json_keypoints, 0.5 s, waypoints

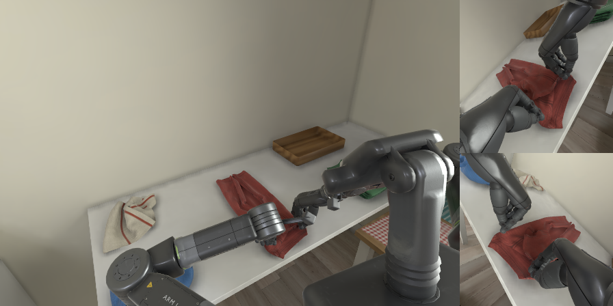R 451 -76 44, -7 9 -99, 80 60 0, 0, tips 14 45 123, 22 48 125, 4 54 126, -13 47 122, -28 49 109. L 426 46 45, -4 -10 -99, -94 33 0, 0, tips 12 -51 123, 22 -47 124, 1 -50 125, -13 -47 121, -28 -49 110. Base. Camera -38 315 675, 81 -27 -51, -34 -94 -5
{"right": {"points": [458.4, -86.4, 162.8, 442.5, -81.7, 43.5, 458.6, -69.8, 43.5], "thumb": [13.6, 44.7, 123.4], "index": [21.6, 47.8, 124.8], "middle": [3.5, 54.5, 125.7], "ring": [-12.6, 47.1, 121.9], "little": [-28.0, 49.1, 109.4]}, "left": {"points": [430.5, 58.6, 164.6, 416.3, 49.5, 45.4, 435.2, 43.0, 45.3], "thumb": [12.1, -51.1, 122.8], "index": [21.6, -46.8, 124.5], "middle": [1.5, -50.2, 125.0], "ring": [-12.8, -47.1, 121.2], "little": [-28.0, -49.3, 109.5]}, "base": [0.0, 0.0, 0.000]}

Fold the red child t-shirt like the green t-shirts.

{"right": {"points": [459.4, -86.1, 167.5, 443.4, -81.6, 48.2, 459.4, -69.6, 48.2], "thumb": [20.0, 77.3, 104.3], "index": [18.3, 28.7, 114.5], "middle": [5.2, 42.6, 120.1], "ring": [-12.6, 47.5, 121.9], "little": [-27.9, 49.1, 109.4]}, "left": {"points": [432.2, 58.2, 169.6, 417.6, 49.2, 50.4, 437.0, 42.5, 50.3], "thumb": [15.0, -43.2, 123.9], "index": [20.5, -49.8, 125.5], "middle": [4.5, -50.2, 125.1], "ring": [-12.8, -51.1, 121.2], "little": [-28.0, -53.3, 109.5]}, "base": [-0.1, 0.0, 0.000]}
